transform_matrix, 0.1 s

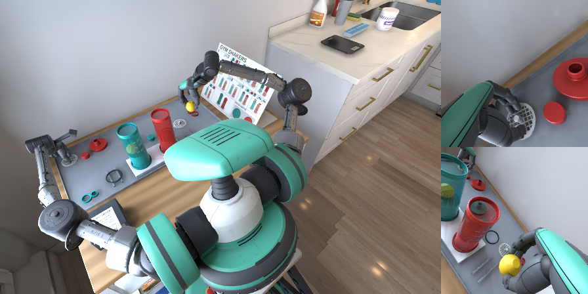R 541 -147 217, -1 -1 -100, 93 37 -1, 34, tips 15 22 124, 23 70 125, 6 71 125, -10 43 56, -22 42 51. L 787 364 25, 0 -1 -100, -100 0 0, 26, tips 15 -26 125, 23 -67 125, 6 -67 125, -10 -40 66, -21 -39 59. Base. Camera -116 193 786, 53 -39 -75, -61 -79 -2
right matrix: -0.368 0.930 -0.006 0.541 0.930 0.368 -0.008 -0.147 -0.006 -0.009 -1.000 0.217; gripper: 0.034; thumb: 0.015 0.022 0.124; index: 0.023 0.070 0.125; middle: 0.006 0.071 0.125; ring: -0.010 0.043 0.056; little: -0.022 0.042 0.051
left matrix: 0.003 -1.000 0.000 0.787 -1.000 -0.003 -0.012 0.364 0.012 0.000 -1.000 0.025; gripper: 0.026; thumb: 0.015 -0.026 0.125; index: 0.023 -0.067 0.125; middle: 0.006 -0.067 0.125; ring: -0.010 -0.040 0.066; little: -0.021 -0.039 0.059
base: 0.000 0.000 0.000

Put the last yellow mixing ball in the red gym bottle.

right matrix: -0.416 0.909 -0.006 0.548 0.909 0.416 -0.009 -0.120 -0.005 -0.009 -1.000 0.254; gripper: 0.019; thumb: 0.016 0.038 0.121; index: 0.022 0.062 0.123; middle: 0.006 0.063 0.123; ring: -0.010 0.044 0.056
left gripper: 0.025; ring: -0.010 -0.041 0.066
